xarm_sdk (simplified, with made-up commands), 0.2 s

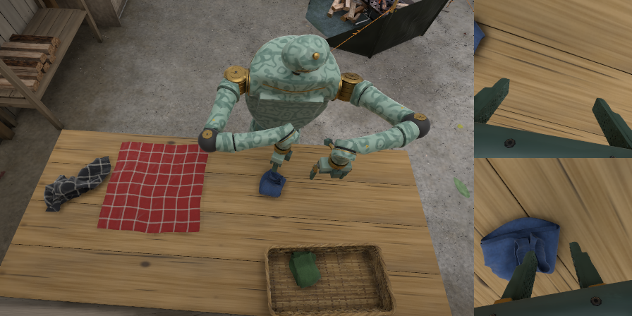R 433 -42 853, 10 -3 -99, -93 35 -11, 44. L 498 153 907, 1 0 -100, -9 100 0, 110. Base. Camera 978 -192 1900, -48 -2 -88, -6 100 1
right.set_servo_cartesian([432.9, -42.3, 853.1, -173.8, 0.4, -110.7])
right.set_gripper_position(338)
left.set_servo_cartesian([498.5, 152.7, 907.5, -179.9, 0.5, -175.0])
left.set_gripper_position(850)
base.move(0.0, 0.0, 0.0)

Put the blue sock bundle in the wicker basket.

right.set_servo_cartesian([434.9, -53.9, 874.7, -177.4, 0.3, -112.9])
right.set_gripper_position(385)
left.set_servo_cartesian([498.5, 152.6, 907.6, -180.0, 0.5, -175.0])
base.move(-0.1, 0.0, 0.0)
